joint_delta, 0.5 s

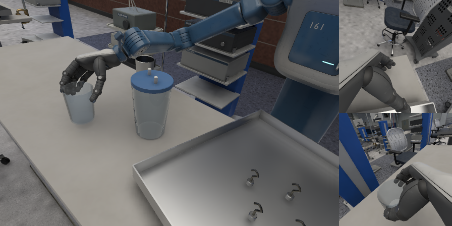R joints 24 53 -20 103 18 -62 104, 851 -500 139, 62 32 -71, 49 -87 5, 92, tips 21 9 176, 30 123 178, 6 121 178, -17 116 173, -39 119 155. L joints 18 49 -11 105 27 -81 129, 793 532 100, 69 -33 -65, -2 -90 43, 136, tips 21 15 175, 30 -148 177, 6 -149 178, -18 -150 173, -40 -147 146. Torso joints 437. Camera 1074 184 547, -58 -57 -58, -74 66 9

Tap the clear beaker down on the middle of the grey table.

R348639571617602603501485t501516500i500489500m500494499r500500500l500500500 L500500499498499501500500
